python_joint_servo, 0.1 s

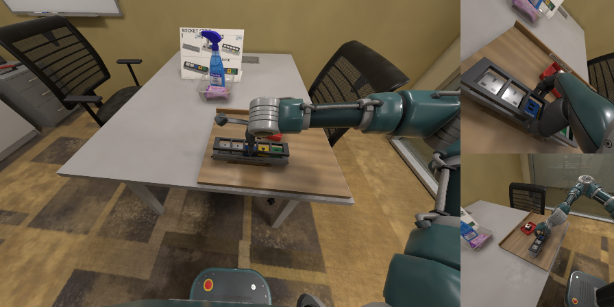R joints 108 39 -108 120 61 -76 91, 516 -60 90, -1 -1 -100, 100 -7 -1, 54, tips 15 14 125, 24 82 125, 6 82 125, -10 43 56, -22 42 51. Torso joints 524. Camera 131 0 492, 65 2 -76, 4 -100 0
arm.servo_j([1.883, 0.682, -1.887, 2.095, 1.066, -1.322, 1.586])
arm.gripper.move(0.054)
arm.move_thumb(0.015, 0.014, 0.125)
arm.move_index(0.024, 0.082, 0.125)
arm.move_middle(0.006, 0.082, 0.125)
arm.move_ring(-0.010, 0.043, 0.056)
arm.move_little(-0.022, 0.042, 0.051)
torso.move(0.524)

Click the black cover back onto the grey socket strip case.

arm.servo_j([1.875, 0.673, -1.902, 2.095, 1.047, -1.323, 1.597])
arm.gripper.move(0.039)
arm.move_thumb(0.015, 0.025, 0.123)
arm.move_index(0.023, 0.077, 0.125)
arm.move_middle(0.006, 0.075, 0.124)
arm.move_little(-0.021, 0.042, 0.051)
